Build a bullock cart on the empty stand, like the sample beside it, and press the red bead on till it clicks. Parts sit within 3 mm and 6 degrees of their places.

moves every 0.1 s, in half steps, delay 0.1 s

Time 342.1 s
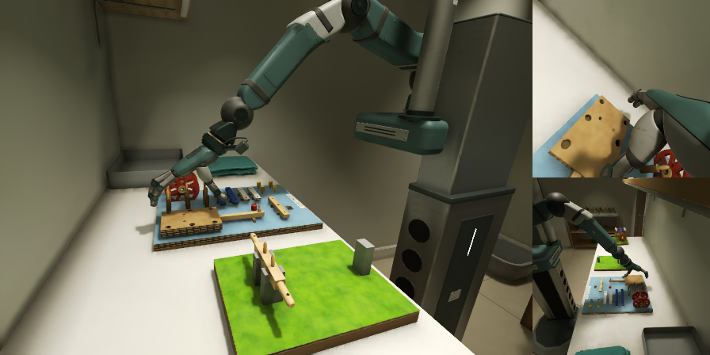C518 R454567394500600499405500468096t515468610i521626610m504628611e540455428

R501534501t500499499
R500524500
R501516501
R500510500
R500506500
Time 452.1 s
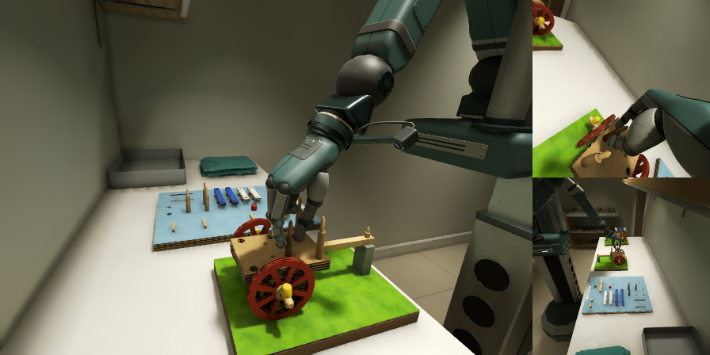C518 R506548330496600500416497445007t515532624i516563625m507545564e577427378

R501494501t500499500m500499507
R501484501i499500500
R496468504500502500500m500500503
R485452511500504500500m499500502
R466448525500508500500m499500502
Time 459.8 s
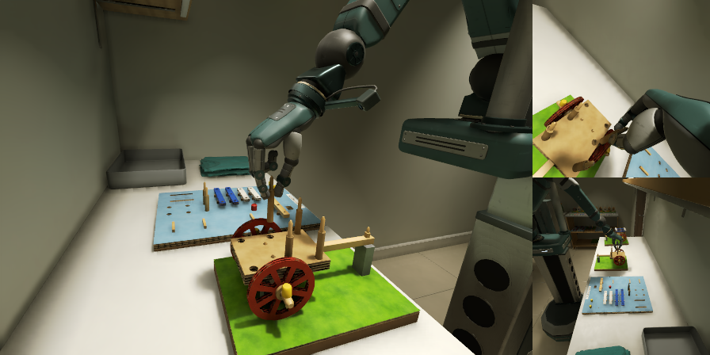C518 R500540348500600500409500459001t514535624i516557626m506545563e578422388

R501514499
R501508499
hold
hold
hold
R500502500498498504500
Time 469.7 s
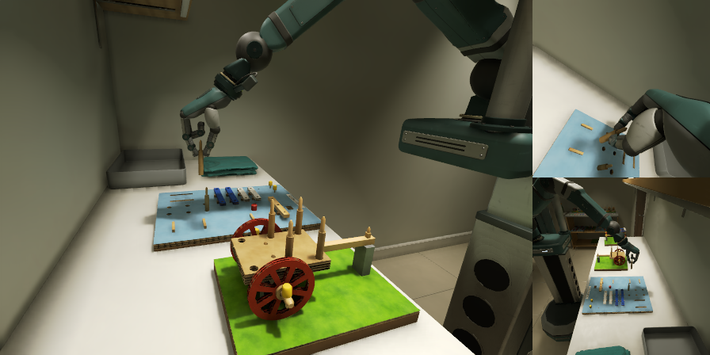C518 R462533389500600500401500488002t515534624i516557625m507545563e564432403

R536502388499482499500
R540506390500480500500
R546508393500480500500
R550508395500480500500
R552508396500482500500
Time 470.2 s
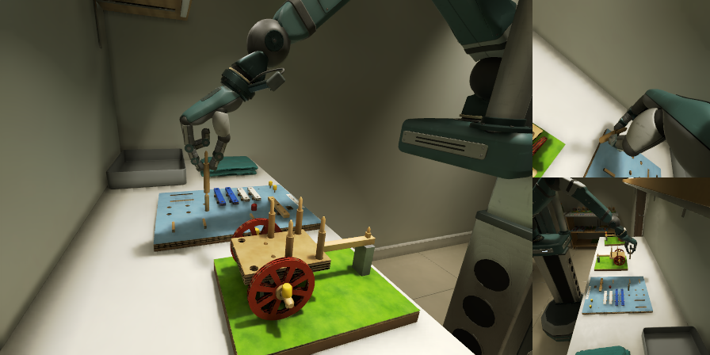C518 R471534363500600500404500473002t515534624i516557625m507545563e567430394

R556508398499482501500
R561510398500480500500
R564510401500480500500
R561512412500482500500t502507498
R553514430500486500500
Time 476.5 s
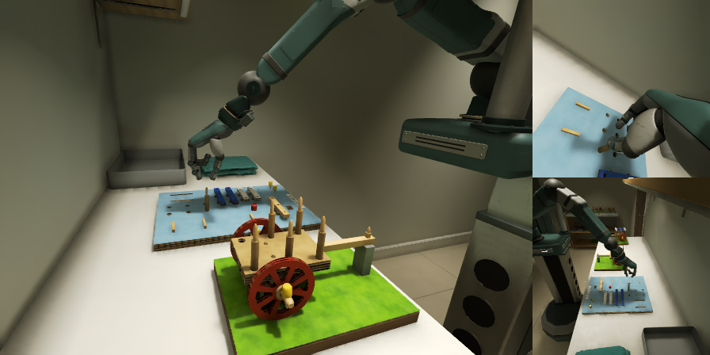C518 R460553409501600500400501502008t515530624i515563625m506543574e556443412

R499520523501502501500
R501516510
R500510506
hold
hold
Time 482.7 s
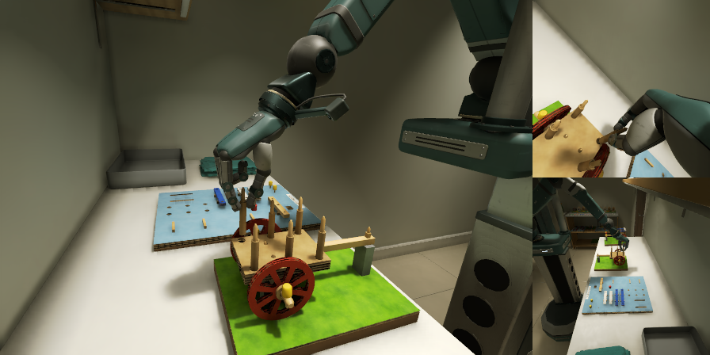C518 R488542344500600500409500460002t516534624i516557626m506545563e571429385

R501512499
R500516500
R500516500
hold
hold
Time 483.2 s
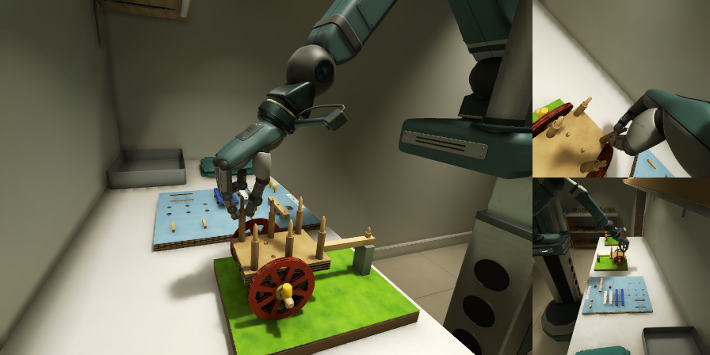C518 R488546344500600500409500459002t516534624i516557626m506545563e570431384

hold
hold
R500506500
R501510501
R501510501
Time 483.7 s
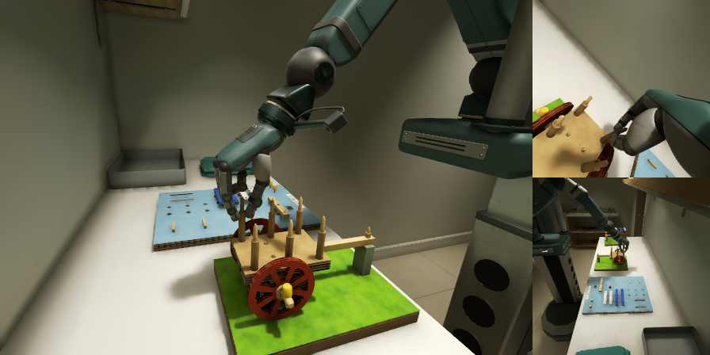C518 R488547344500600500409500459002t516534624i516557626m506545563e569432384

R501506501
R500504500
hold
hold
hold
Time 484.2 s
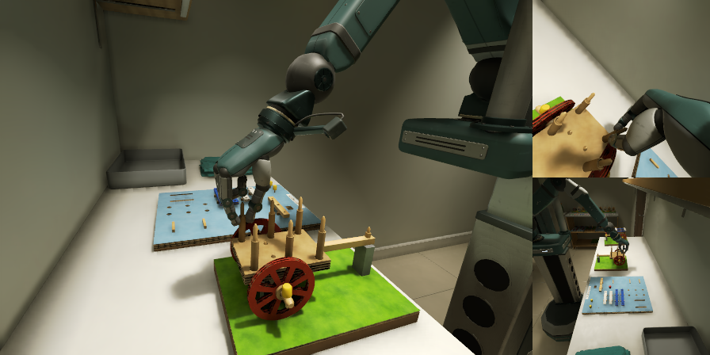C518 R488548344500600500409500459001t516534624i516557626m506545563e569432384

Rt501504499i500497499
Rt500501500i500499500
Rt500498500i500502500
Rt500496500i500504500
Rt500494500i499508499m500500502
Rm500497504
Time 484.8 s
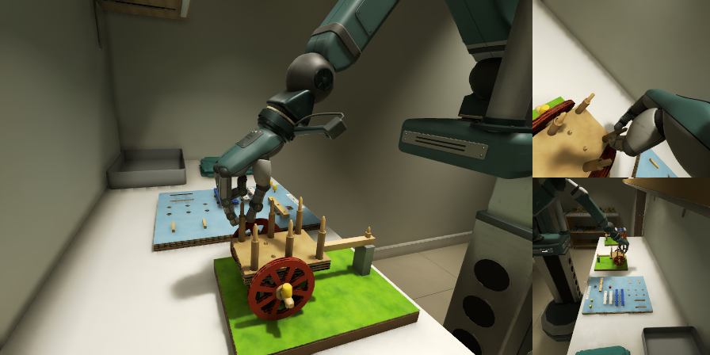C518 R488548344500600500409500459006t515531624i516560626m506545563e569432384

Rt500499500i499504500m500499507
Rm500500504
R500494500t500501500m500500503
R500484503i500499500m500500502
R492478515501500501500m500500502
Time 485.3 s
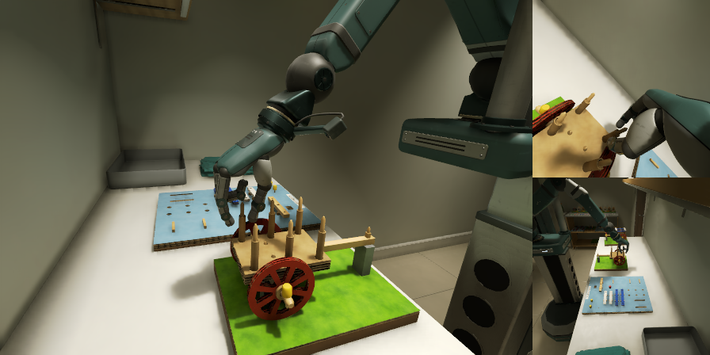C518 R488548344500600500409500459011t515529624i515566626m506543569e569432384

R480480532504498504500m500500502
R465488554507498507500m500500502
R456496573511498509500m500500502
R451500585512498510500m500500502
R450502591512498510500
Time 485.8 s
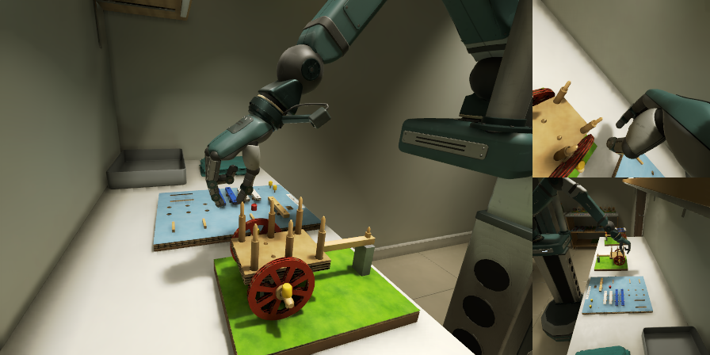C518 R480544356494600506409498458010t515529624i515565625m507543572e567431390

R453504594514498509500m500501502
R459504594514498509500
R462504597515498511500
R464502597515498511500
R467502600515498508500
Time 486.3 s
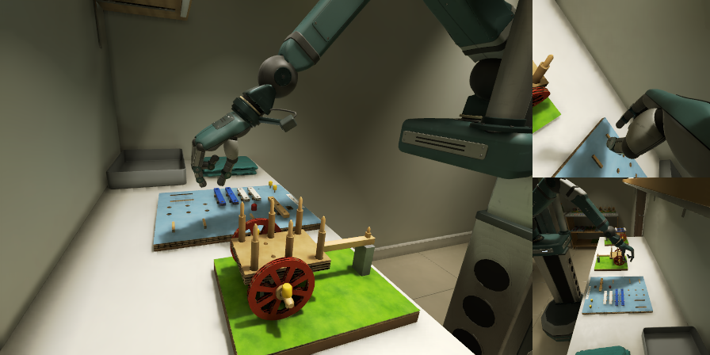C518 R469545381485597519411495455010t515529624i515565625m507544574e563434400

R473504601515500508500
R476504601515500508500
R477502602517500506500
R482502593515500505500
R489504577513500505500
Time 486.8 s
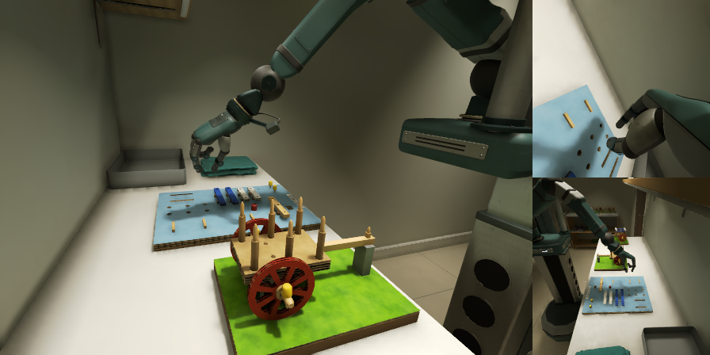C518 R462546405480593530411496454010t515529624i515565625m507544574e560436408

R493502558510500505500
R495500539507500502500
R497500524
hold
hold
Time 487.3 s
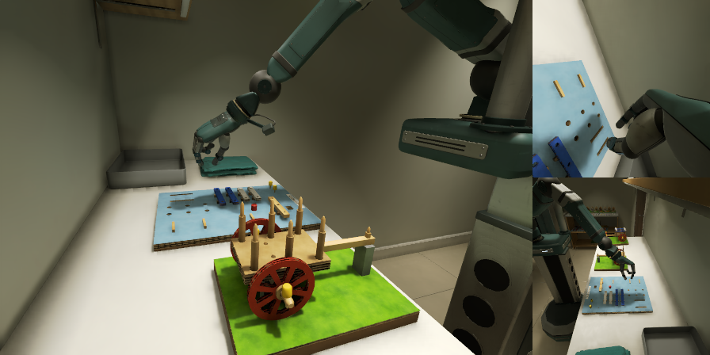C518 R460546419478590538411497454010t515529624i515565625m507544574e559437413

hold
hold
B494500498
B483500495
B469500492
B458500488
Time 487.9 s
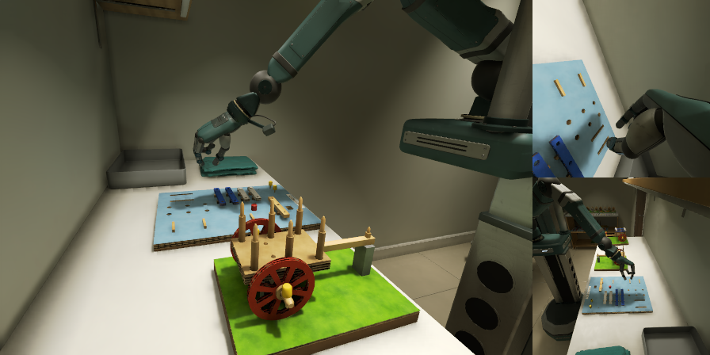C518 R461546416478590538411497455010t515529624i515565625m507544574e562437408

B448501485
B441501483
B436501483
B434501483
B434501482
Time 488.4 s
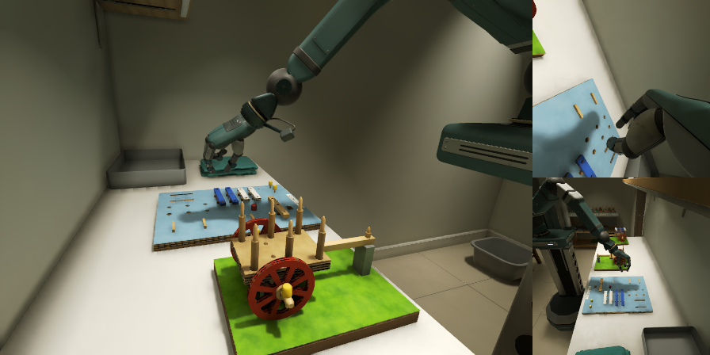C518 R473546398480590539408497460010t515529624i515565625m507544574e573437383

B437501483
B443501485
B451501487
B460501490
B472500493
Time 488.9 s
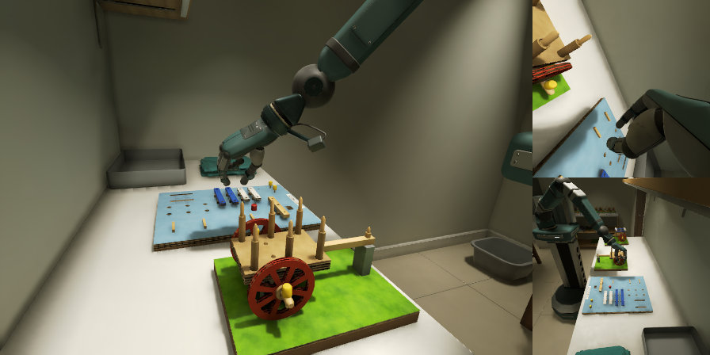C518 R483546379482590540406497465010t515529624i515565625m507544574e582437360

B485500498
hold
hold
hold
hold
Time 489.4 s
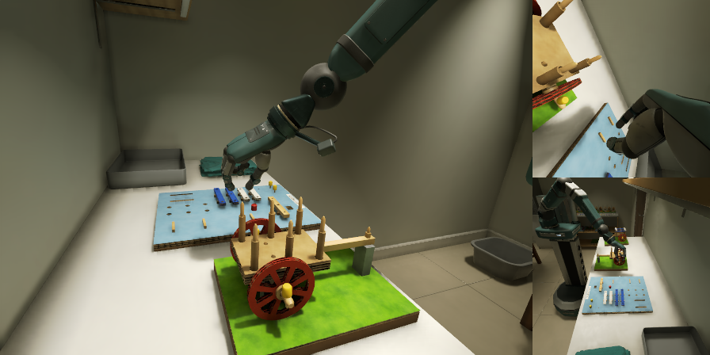C518 R485546375483590540406497466010t515529624i515565625m507544574e583437357

hold
hold
hold
R495502510
R489506521503500500500
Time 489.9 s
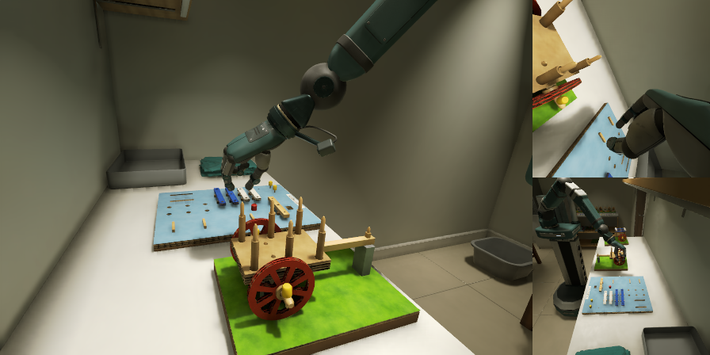C518 R485546375483590540406497466010t515529624i515565625m507544574e583437357

R481514536506500500500
R475520550507500502500
R466524569510500502500
R461528585511502501500
R462530592511502501500
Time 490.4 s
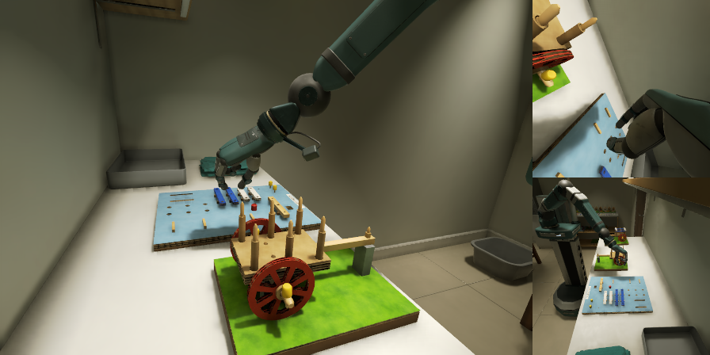C518 R479550386482588545406499466010t515529624i515565625m507544574e579444361

R464530595513500502500
R469530596514500501500
R470530598514500501500
R473530598513500502500
R476530595513502502500
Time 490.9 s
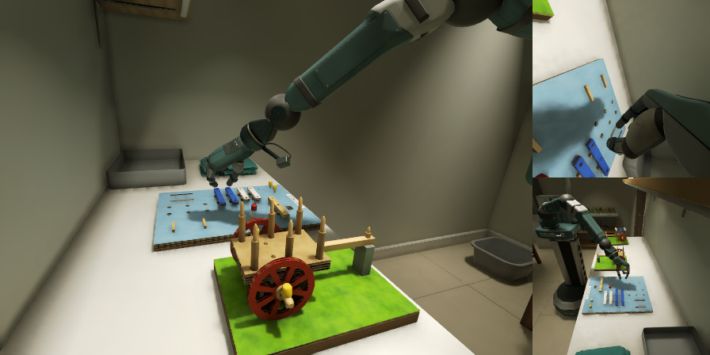C518 R469559413483581555406503467010t515529624i515565625m507544574e574467373

R482530581511500501500
R487530563508500500500
R494526541506500500500
R498522518504500502500
R500516506
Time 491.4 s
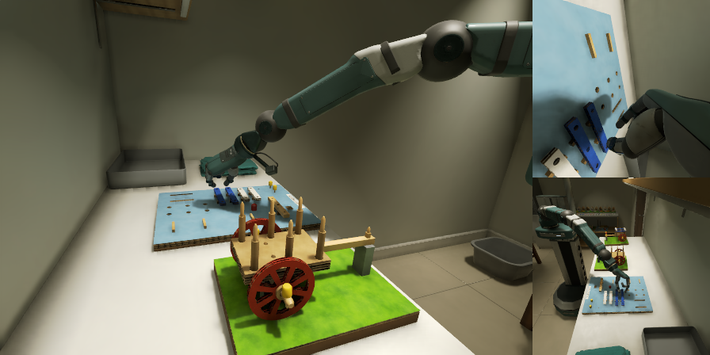C518 R465566430484577561405506468010t515529624i515565625m507544574e573484379

R501512501
hold
hold
hold
hold
R497508500
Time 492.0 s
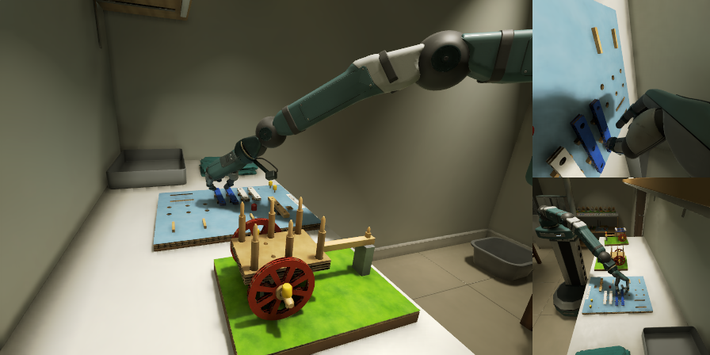C518 R465568430483577562405505468010t515529624i515565625m507544574e573485379

R497518500
R500526500
R500522500
R500518500
R500510500
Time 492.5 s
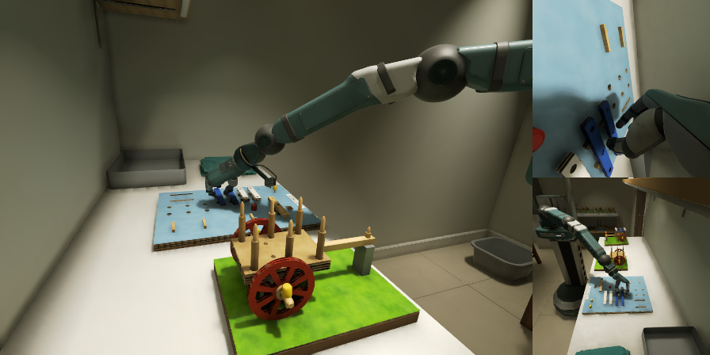C518 R465573431483577562405505468010t515529624i515565625m507544574e574490379

R501508499
R500506500
hold
hold
hold
